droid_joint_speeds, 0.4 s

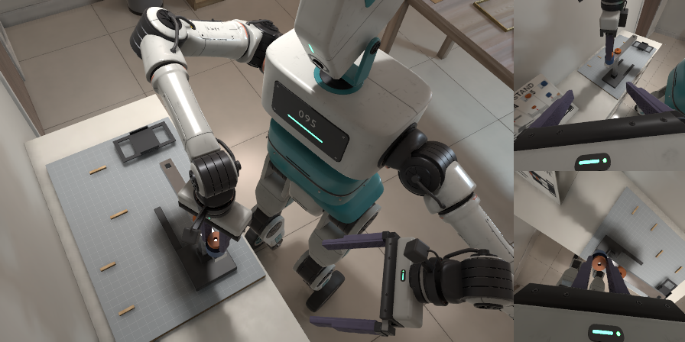R joints 121 5 -106 83 -58 84 57, 429 28 292, 1 -1 -100, 25 -97 2, 32. L joints 17 73 25 127 -63 87 -10, 362 247 379, 37 -64 -67, -84 -54 5, 128. Torso joints 394. Base. Camera 642 301 1095, -41 -35 -84, -72 70 6

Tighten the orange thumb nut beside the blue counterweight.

[0.24, -0.08, -0.31, -0.02, 0.33, -0.20, 1.85, 0.84, 0.01, 0.01, 0.00, 0.00, 0.01, 0.00, 0.00, 0.00, -0.003, 0.000, 0.000, 0.000]
